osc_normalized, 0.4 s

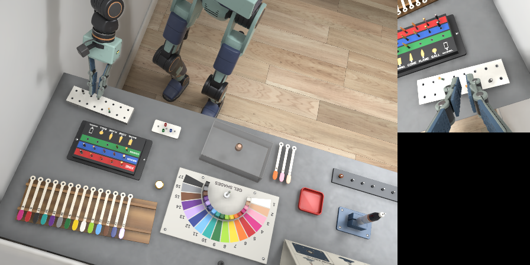R 571 -107 82, 49 10 -87, 22 -98 1, 13. Base. Camera 942 356 1161, -37 -10 -92, -53 84 11

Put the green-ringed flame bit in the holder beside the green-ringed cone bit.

[-0.006, -0.008, -0.012, 0.000, 0.000, 0.000, 0.81, 0.000, 0.000, 0.000]
